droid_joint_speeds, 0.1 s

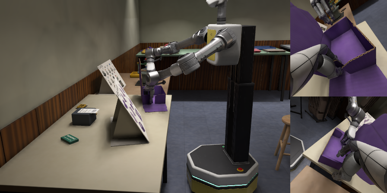R joints 45 57 -53 118 82 -61 -20, 540 -154 895, -3 -5 -100, 13 99 -5, 66, tips 13 15 134, 25 88 135, 6 105 138, -11 88 131. L joints 58 50 -82 105 72 -34 -10, 582 96 798, 1 0 -100, -24 97 -1, 0, tips 17 -40 134, 24 -53 135, 6 -53 133, -11 -52 131. Torso joints 747. Base. Camera 694 1998 1385, -4 -96 -28, -100 5 -3

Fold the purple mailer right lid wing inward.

[-0.13, 0.15, 0.18, -0.02, 0.06, 0.15, 0.50, 0.40, 0.000, 0.000, 0.000, 0.000, 0.000, 0.000, 0.000, -0.025, -0.001, 0.000, 0.000, 0.000, 0.00, 0.00, 0.00, 0.00, 0.00, 0.00, 0.00, 1.00, 0.000, 0.000, 0.000, 0.000, 0.000, 0.000, 0.000, 0.000, 0.000, 0.000, 0.000, 0.000, 0.001, 0.000, 0.000, 0.00]
